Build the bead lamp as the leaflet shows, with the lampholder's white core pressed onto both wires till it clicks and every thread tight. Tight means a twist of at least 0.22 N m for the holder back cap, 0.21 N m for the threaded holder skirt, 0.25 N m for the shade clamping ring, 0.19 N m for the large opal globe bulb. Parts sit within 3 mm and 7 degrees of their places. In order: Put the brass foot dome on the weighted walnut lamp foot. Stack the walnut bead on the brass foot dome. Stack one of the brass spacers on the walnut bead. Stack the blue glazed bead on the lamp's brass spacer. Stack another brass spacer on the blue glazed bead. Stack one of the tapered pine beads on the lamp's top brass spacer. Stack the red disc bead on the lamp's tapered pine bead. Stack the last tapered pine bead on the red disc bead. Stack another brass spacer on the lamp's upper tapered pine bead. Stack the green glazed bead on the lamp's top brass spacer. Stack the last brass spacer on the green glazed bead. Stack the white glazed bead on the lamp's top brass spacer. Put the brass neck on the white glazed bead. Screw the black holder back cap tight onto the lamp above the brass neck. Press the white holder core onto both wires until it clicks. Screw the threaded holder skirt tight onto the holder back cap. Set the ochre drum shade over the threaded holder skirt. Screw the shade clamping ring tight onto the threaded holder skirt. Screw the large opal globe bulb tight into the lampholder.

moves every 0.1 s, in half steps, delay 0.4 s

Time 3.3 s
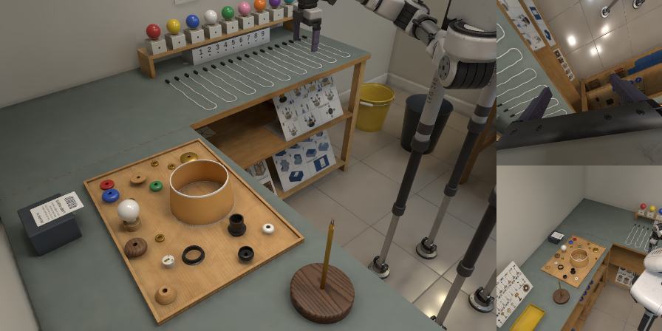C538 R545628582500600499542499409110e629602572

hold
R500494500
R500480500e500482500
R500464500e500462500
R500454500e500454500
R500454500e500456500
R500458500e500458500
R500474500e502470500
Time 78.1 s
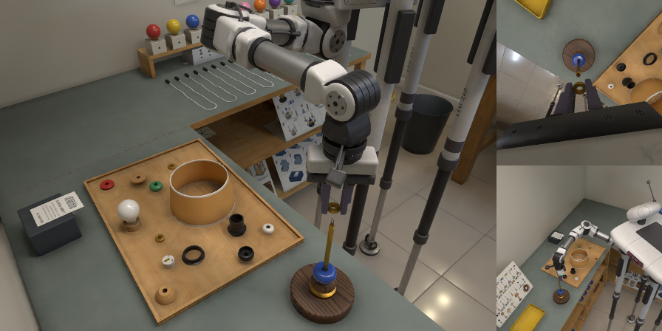C538 R535629377500600500400500509023e486569452

R500522500
R500524500
R498526500498500500500
R500534500488500501500
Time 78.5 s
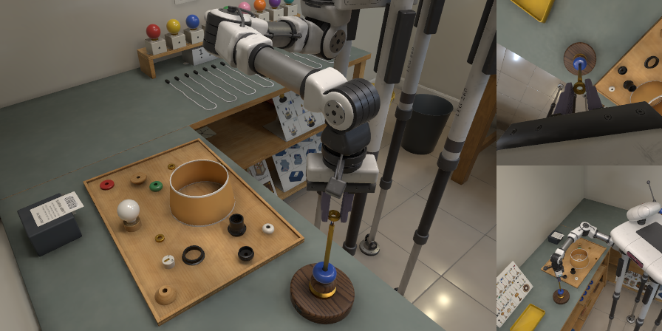C538 R535631374500600500400500509023e486570450

R500540500478500503500
R500536498468500503500
R500530498462500502500
R500526500458500504500
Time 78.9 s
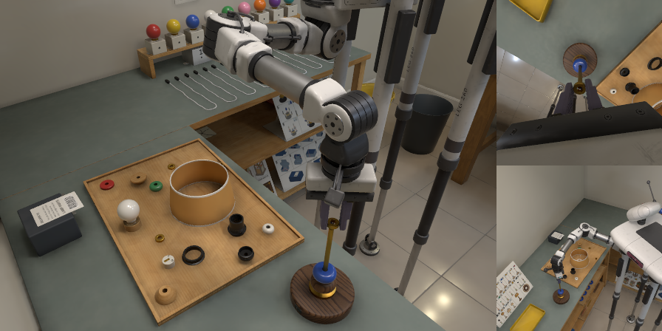C538 R535637374500600499400500509023e485573451

R500524500460500504500
R500524500460500502500
R500526500460500502500
R500528500460500502500
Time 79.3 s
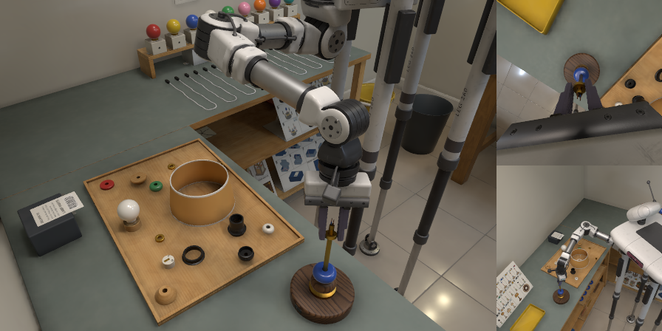C538 R535643374498598478400500509023e480574456

R500534500462500502500
R500550500470500503500
R500564500480500501500
R502562500490500500500
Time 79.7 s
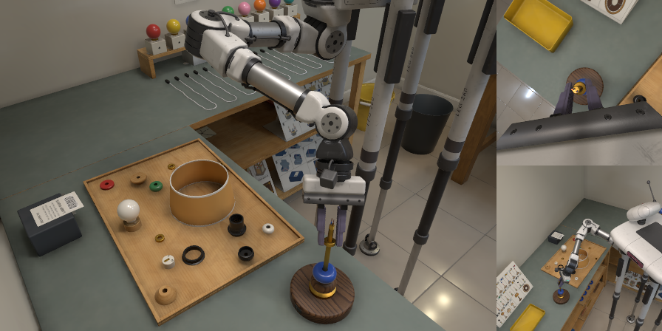C538 R535648374495586449400500509023e474575464

R502552500
R500538500
R500528500e504512492
R500518500
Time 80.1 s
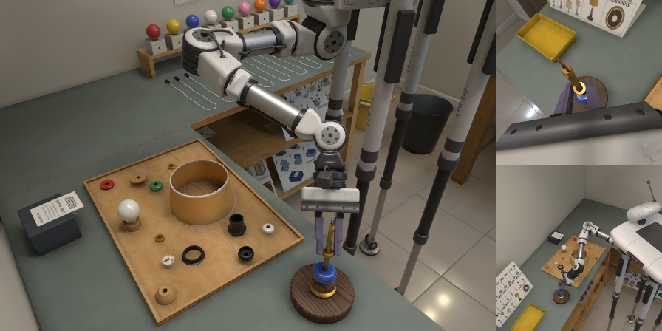C538 R535659374494571429400500509023e469591467

hold
hold
R500500500500500500500
hold
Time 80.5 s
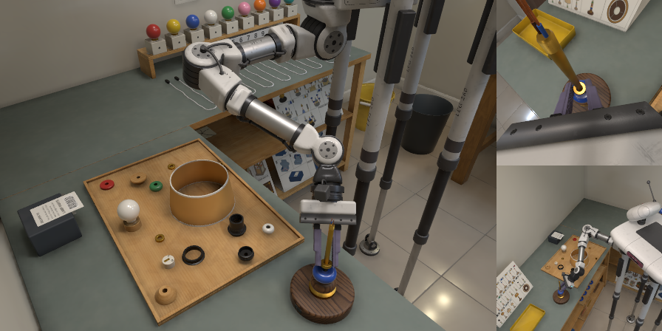C538 R535665374494570429400501509023e470594466

hold
hold
R500500500500500500500
hold
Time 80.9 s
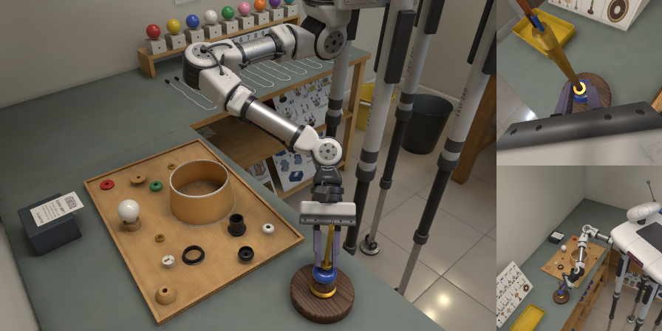C538 R535665374494570429400501508023e469595467

hold
hold
R500500500500500500540
R500500500500500500540
R500500500500500500540
R500500500500500500540
R500500500500500500539
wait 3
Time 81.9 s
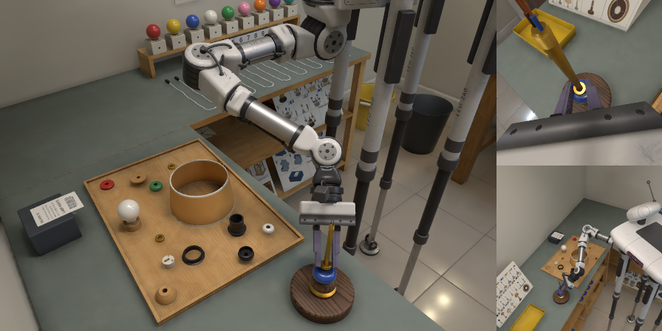C538 R535665374495570428400501508026e469595467

R498498506502502502500
R495490526506502502500
R482482543508504500500
R440480539516508499500e478446547
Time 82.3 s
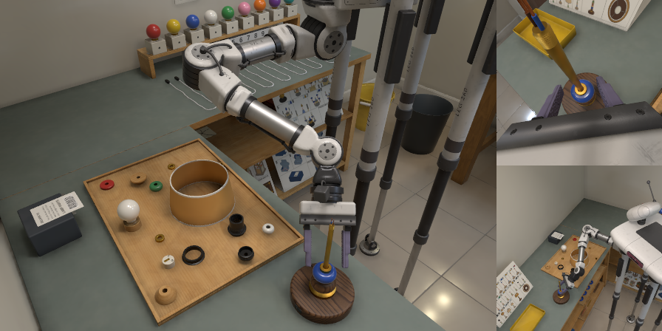C538 R535665374495570428400501508065e469595467

R397482523526512497500e479424555
R376488504532514495500e490424544
R374496492534514494500
R375504486532514493500
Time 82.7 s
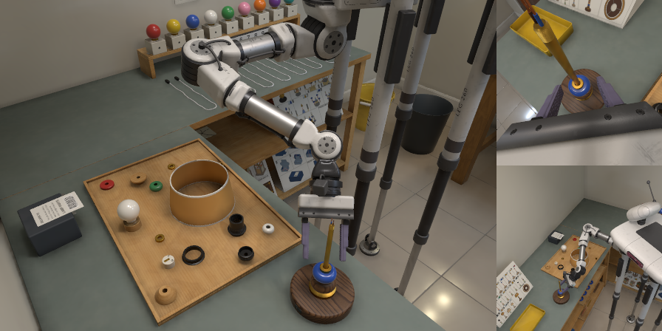C538 R533663379493572431400500510065e468592470

R375512486532514493500
R374520488532516491500
R376526488530514491500
R380536488530514491500
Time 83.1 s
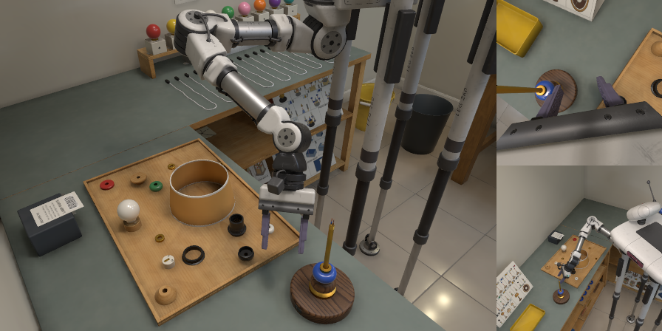C538 R510661381490585448402500519065e465578479

R382542489528514491500
R384548489529514489500
R388548487527512489500
R408546490522510493500
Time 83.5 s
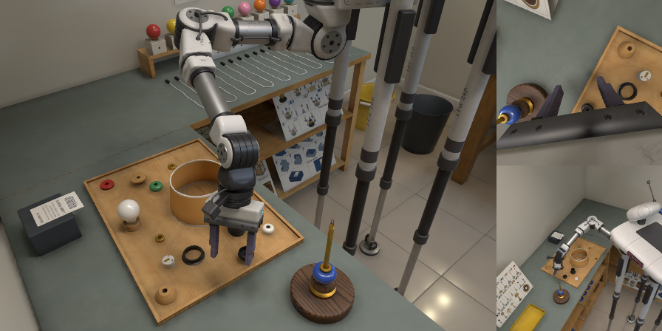C538 R483664378491595470404500530065e465579478

R434540493516508495500
R460532496508506498500
R480524497504502500500
R492518500
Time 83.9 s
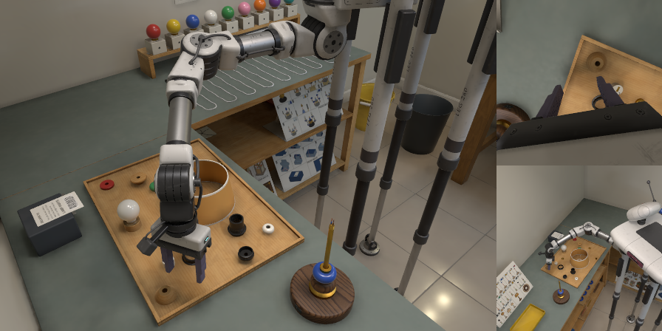C538 R456675375499600494408501540065e471594464

R498512498
hold
hold
hold
